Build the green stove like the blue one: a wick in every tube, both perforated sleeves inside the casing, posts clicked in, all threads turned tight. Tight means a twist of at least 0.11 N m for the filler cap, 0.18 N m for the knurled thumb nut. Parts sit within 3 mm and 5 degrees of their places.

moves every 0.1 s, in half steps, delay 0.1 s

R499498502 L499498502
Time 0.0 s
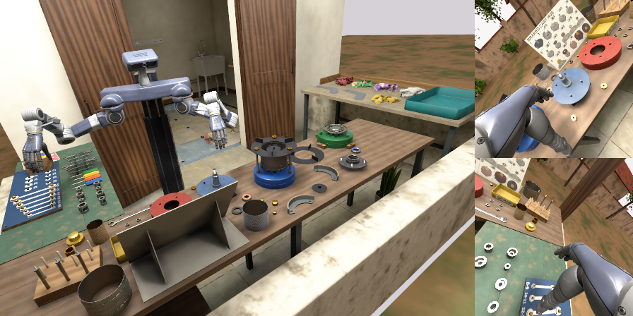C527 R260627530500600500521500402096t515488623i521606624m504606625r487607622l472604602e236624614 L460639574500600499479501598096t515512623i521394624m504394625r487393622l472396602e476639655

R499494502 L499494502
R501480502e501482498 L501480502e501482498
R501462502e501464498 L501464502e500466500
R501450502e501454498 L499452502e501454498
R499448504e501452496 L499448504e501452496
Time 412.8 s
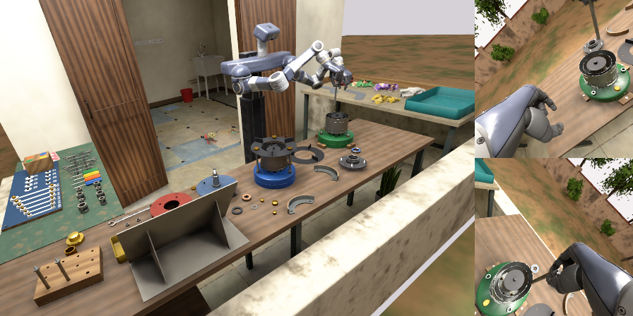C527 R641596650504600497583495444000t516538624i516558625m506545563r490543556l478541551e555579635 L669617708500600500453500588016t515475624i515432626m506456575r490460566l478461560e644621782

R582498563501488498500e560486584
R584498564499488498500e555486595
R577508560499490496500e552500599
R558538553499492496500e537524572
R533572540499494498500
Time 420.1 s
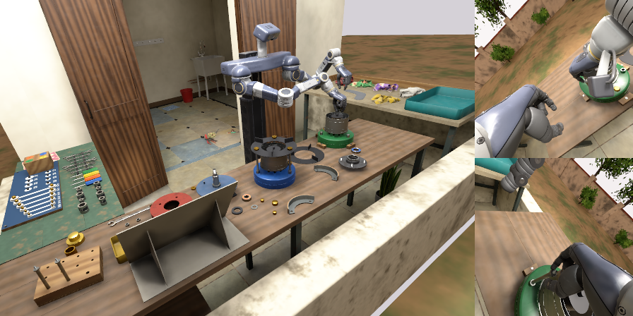C527 R655644673504600499589496455009t515530625i515564626m507543571r490541562l478539556e562608645 L669617708500600500453500588016t515475624i515432626m506456575r490460566l478461560e644621782

R498486499r500501503
R498478499501500502500r500500502l501500502
R501476498502500507500l500500502
R501482498502500507500r500499501
Rr500499501
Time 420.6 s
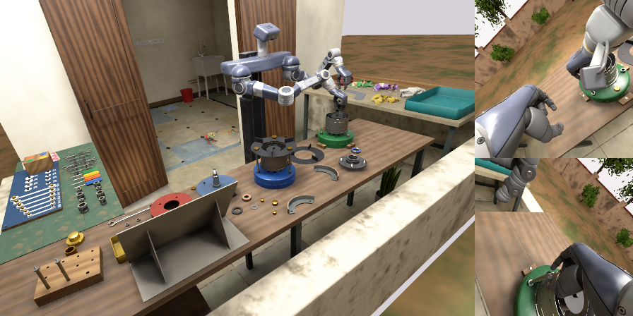C527 R655640673501600500589500455009t515529625i515564626m507543574r490541565l479539559e563605646 L669617708500600500453500588016t515475624i515432626m506456575r490460566l478461560e644621782

hold
hold
Rt500506500i500494500
hold
Rt500506500i501494500
Rt500506500i501494500
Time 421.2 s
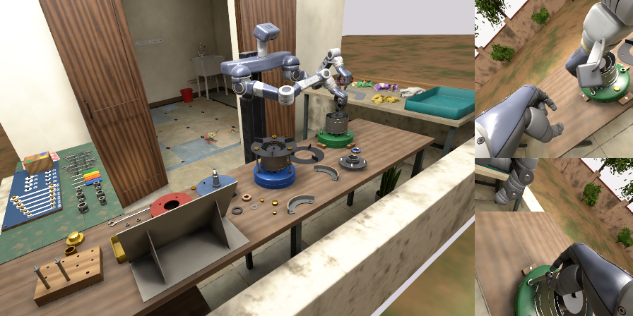C527 R655640673500600500589500455001t515535625i516559626m507543574r490540566l478539559e563605646 L669617708500600500453500588016t515475624i515432626m506456575r490460566l478461560e644621782

Rt500506500i501494500
Rt500506499i501494499
hold
Rt501508497i501492497m500500498r500500498l500501498
Rt501508497i501492497m500500497r500500497l501500497
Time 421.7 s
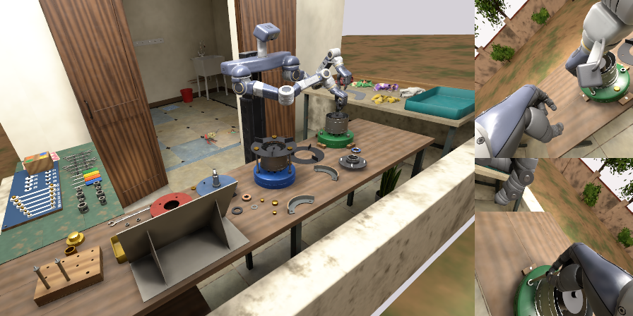C527 R655640673500600500589500455000t515539625i516555626m507543573r490540565l478539559e563605646 L669617708500600500453500588016t515475624i515432626m506456575r490460566l478461560e644621782

Rt501508497i501492497m500500497r500500497l501501497
Rt501506498i501494498m500500497r500500497l501501498
Rm500500497l500501498
Rr500501498
R498502501t500507498
R498512501
